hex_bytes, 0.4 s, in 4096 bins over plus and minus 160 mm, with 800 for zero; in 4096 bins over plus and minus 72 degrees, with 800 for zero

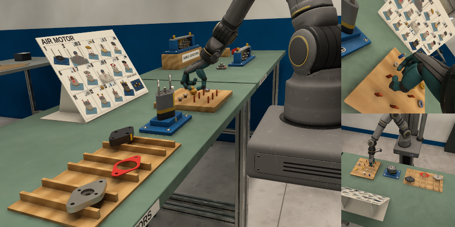R 66 253 1079, 0 100 0, -91 0 41, 9, tips 14 23 90, 15 52 91, 5 37 62. Base. Camera 306, -2 29 96, 100 5 0

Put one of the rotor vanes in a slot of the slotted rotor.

7FD801806800800800EFF8018347FC80080180B80080B7F7800800800
